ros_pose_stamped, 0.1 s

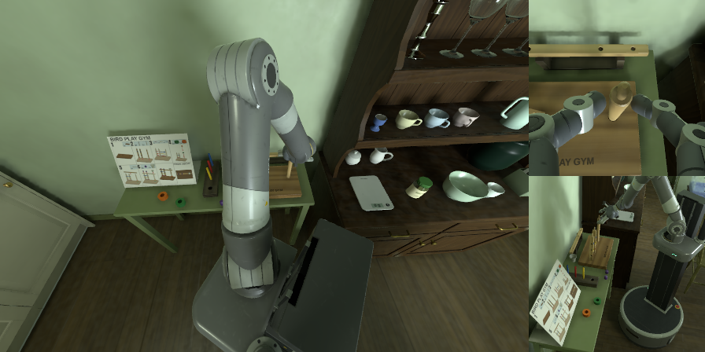R 167 -568 1017, 29 -59 -75, -89 -46 3, 26, tips 0 -24 175, 30 98 175, 0 25 178, -30 103 173. Base. Head -62 52. Camera -24 89 1693, 29 -54 -79, -88 -47 0
pose: {position: {x: 0.1672, y: -0.5682, z: 1.0165}, orientation: {x: 0.803, y: -0.480, z: 0.295, w: 0.193}}
gripper: {position: 0.0258}
thumb: {thumb_x: 0.0000, thumb_y: -0.0239, thumb_z: 0.1754}
index: {index_x: 0.0303, index_y: 0.0978, index_z: 0.1749}
middle: {middle_x: 0.0000, middle_y: 0.0252, middle_z: 0.1778}
ring: {ring_x: -0.0303, ring_y: 0.1028, ring_z: 0.1734}
base: {forward: 0.0000, left: 0.0000, turn_left: 0.000}
head: {pan: -1.082, tilt: 0.909}

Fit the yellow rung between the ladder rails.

pose: {position: {x: 0.1619, y: -0.5497, z: 1.0424}, orientation: {x: 0.805, y: -0.477, z: 0.296, w: 0.192}}
gripper: {position: 0.0359}
thumb: {thumb_x: 0.0000, thumb_y: -0.0306, thumb_z: 0.1753}
index: {index_x: 0.0303, index_y: 0.1208, index_z: 0.1609}
middle: {middle_x: 0.0000, middle_y: 0.0282, middle_z: 0.1778}
ring: {ring_x: -0.0303, ring_y: 0.1198, ring_z: 0.1614}
head: {pan: -1.081, tilt: 0.909}
